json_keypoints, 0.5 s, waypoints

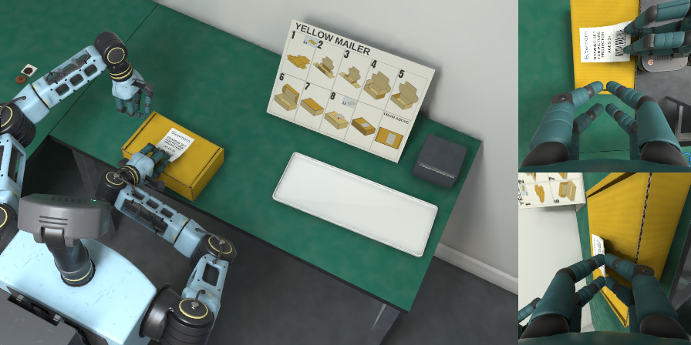R 512 114 105, 87 -7 -49, -49 4 -87, 0, tips 18 -5 130, 19 5 131, -19 6 130, -19 -5 130. L 574 211 177, -2 -26 -96, -100 9 0, 3, tips 19 9 131, 19 -10 131, -19 -9 131, -19 9 131. Base. Camera -283 -517 1692, 47 20 -86, 45 -89 4
{"right": {"points": [408.1, 122.9, 163.6, 517.2, 114.0, 113.3, 507.4, 114.8, 95.9], "thumb": [18.3, -5.4, 130.4], "index": [18.6, 5.1, 130.9], "middle": [-18.6, 5.9, 130.0], "ring": [-18.6, -4.9, 130.2]}, "left": {"points": [577.2, 242.9, 292.9, 562.9, 212.4, 177.2, 585.6, 210.4, 177.2], "thumb": [18.9, 9.5, 130.8], "index": [18.6, -9.5, 131.2], "middle": [-18.6, -9.2, 131.2], "ring": [-18.6, 9.3, 131.1]}, "base": [0.0, 0.0, 0.000]}

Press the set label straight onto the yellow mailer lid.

{"right": {"points": [408.4, 122.8, 163.8, 517.2, 113.9, 113.0, 507.1, 114.7, 95.3], "thumb": [18.3, 8.2, 123.8], "index": [18.6, -19.7, 115.1], "middle": [-18.6, -15.0, 117.5], "ring": [-18.6, 15.1, 118.2]}, "left": {"points": [589.7, 194.6, 291.0, 576.1, 177.5, 172.5, 599.1, 175.4, 172.4], "thumb": [18.4, 9.5, 130.9], "index": [18.6, -9.8, 131.3], "middle": [-18.6, -9.1, 131.2], "ring": [-18.6, 9.5, 131.2]}, "base": [0.0, 0.1, 0.000]}
